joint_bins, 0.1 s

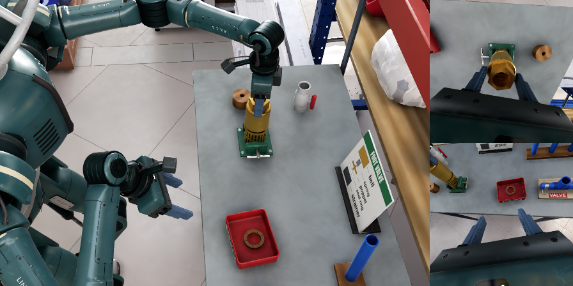R joints 60 55 -45 143 -120 98 58, 400 -175 202, 60 15 -79, 25 -97 0, 70. L joints 94 14 -86 52 -90 96 -152, 601 118 165, 0 0 -100, 17 98 0, 61. Torso joints 405. Camera 432 -702 1071, 4 61 -79, 100 -6 1

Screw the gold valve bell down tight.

128 128 128 128 128 128 128 162 128 128 128 128 127 128 168 141 128
